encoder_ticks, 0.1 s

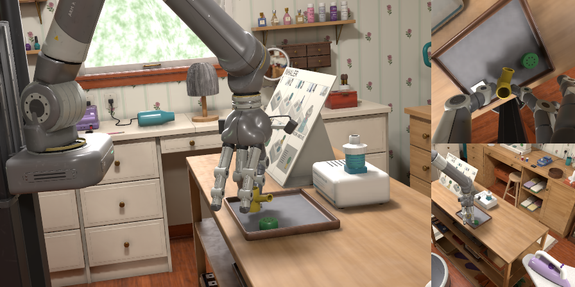R joints 23 22 -2 115 -12 50 80, 495 -193 61, -1 0 -100, -47 -88 0, 24, tips 0 -24 175, 30 112 166, 0 23 177, -30 112 167. Torso joints 729. Base. Camera 396 -1305 399, 3 98 -20, 100 -4 -8
2305,2296,2031,3359,1907,2622,2963,24,0,-24,175,30,112,166,0,23,177,-30,112,167,729,0,0,2048

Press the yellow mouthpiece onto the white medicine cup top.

2329,2277,2070,3334,1866,2673,2765,9,0,2,164,30,105,171,0,-16,157,-30,104,172,729,0,0,2048
